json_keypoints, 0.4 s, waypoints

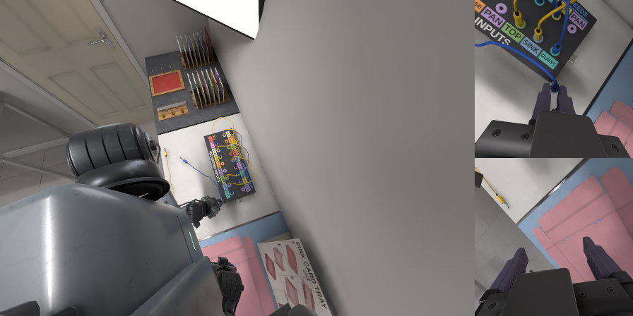R 39 -55 228, -22 17 -96, 78 -57 -28, 94. L 139 179 121, 46 7 -88, 33 -94 9, 15. Head 64 68. Camera 185 51 994, 16 34 -93, 90 -44 0
{"right": {"points": [65.6, -74.9, 343.0, -5.4, -22.5, 243.7, 83.1, -87.0, 211.9]}, "left": {"points": [83.9, 170.1, 227.5, 145.0, 162.3, 123.0, 133.7, 194.8, 119.7]}, "head": [1.117, 1.187]}

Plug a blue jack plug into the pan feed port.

{"right": {"points": [65.7, -74.6, 342.9, -5.2, -22.1, 243.6, 83.3, -86.5, 211.8]}, "left": {"points": [193.4, 177.9, 214.8, 267.6, 182.6, 120.1, 263.6, 202.2, 120.1]}}
